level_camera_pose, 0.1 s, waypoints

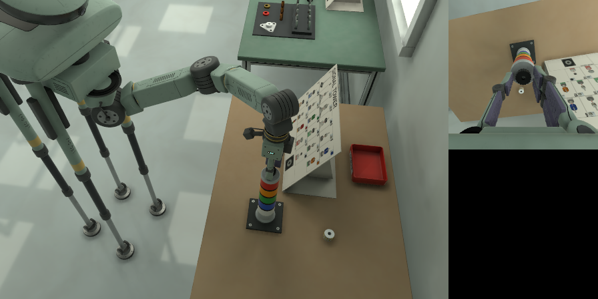R 116 862 618, 0 100 0, 32 0 95, 38. Base. Camera 1147, -2 78 62, 100 2 0
R529715404500600500532500595038 B500500500

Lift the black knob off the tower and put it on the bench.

R529716404500600500526500597024
